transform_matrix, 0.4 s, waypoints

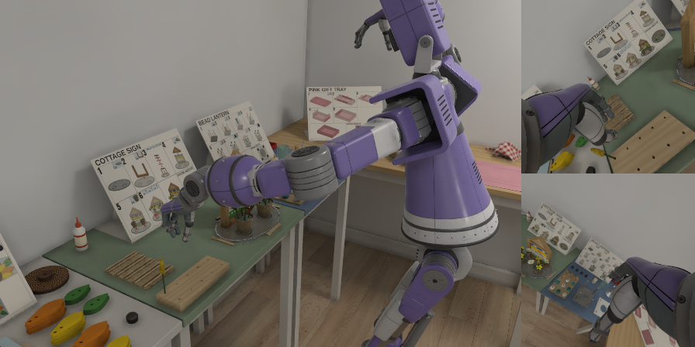R 301 -383 588, 0 0 -100, 100 0 0, 96, tips 15 -12 123, 21 106 124, 4 106 125, -13 107 122. L 514 456 171, 5 -1 -100, -99 14 -5, 23, tips 15 -28 125, 24 -66 125, 6 -66 125, -10 -40 66. Base. Camera -223 1258 799, 48 -79 -39, -86 -52 0
right matrix: 0.000 1.000 0.001 0.301 1.000 0.000 0.000 -0.383 0.000 0.001 -1.000 0.588; gripper: 0.096; thumb: 0.015 -0.012 0.123; index: 0.021 0.106 0.124; middle: 0.004 0.106 0.125; ring: -0.013 0.107 0.122
left matrix: -0.139 -0.989 0.053 0.514 -0.990 0.139 -0.009 0.456 0.002 -0.054 -0.999 0.171; gripper: 0.023; thumb: 0.015 -0.028 0.125; index: 0.024 -0.066 0.125; middle: 0.006 -0.066 0.125; ring: -0.010 -0.040 0.066
base: 0.000 0.000 0.000

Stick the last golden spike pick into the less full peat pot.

right matrix: 0.000 1.000 0.000 0.301 1.000 0.000 0.000 -0.383 0.000 0.000 -1.000 0.588
left matrix: -0.005 -1.000 -0.007 0.517 -1.000 0.005 0.002 0.528 -0.002 0.007 -1.000 0.156; index: 0.023 -0.066 0.125
